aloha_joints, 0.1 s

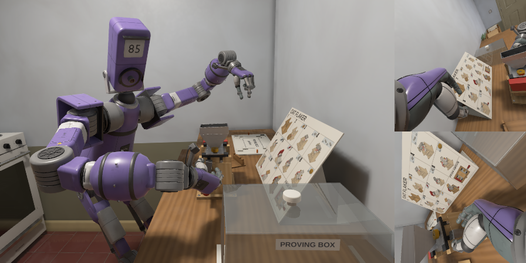R joints 105 48 -81 82 143 -60 50, 532 -59 135, -49 87 0, 62 35 -70, 41, tips 14 18 124, 24 74 126, 6 74 126, -10 40 66. L joints 148 80 -80 103 102 -76 2, 488 339 317, 18 -8 -98, -89 41 -20, 20, tips 15 -22 124, 16 -71 126, 6 -43 74, -10 -40 66. Torso joints 373. Base. Camera 911 -657 437, -55 79 -25, 83 56 -6
[2.582, 1.397, -1.394, 1.795, 1.787, -1.331, 0.042, 0.21, 0.015, -0.022, 0.124, 0.016, -0.071, 0.126, 0.006, -0.043, 0.074, -0.010, -0.040, 0.066, 1.841, 0.839, -1.409, 1.436, 2.501, -1.039, 0.872, 0.42, 0.014, 0.018, 0.124, 0.024, 0.074, 0.126, 0.006, 0.074, 0.126, -0.010, 0.040, 0.066, 0.373, 0.000, 0.000, 0.000]

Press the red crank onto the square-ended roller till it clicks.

[2.582, 1.397, -1.394, 1.795, 1.787, -1.331, 0.041, 0.21, 0.014, -0.022, 0.124, 0.015, -0.071, 0.126, 0.006, -0.043, 0.074, -0.010, -0.040, 0.066, 1.843, 0.841, -1.416, 1.469, 2.484, -1.013, 0.895, 0.42, 0.014, 0.019, 0.125, 0.024, 0.074, 0.126, 0.006, 0.073, 0.126, -0.010, 0.040, 0.066, 0.373, 0.000, 0.000, 0.001]
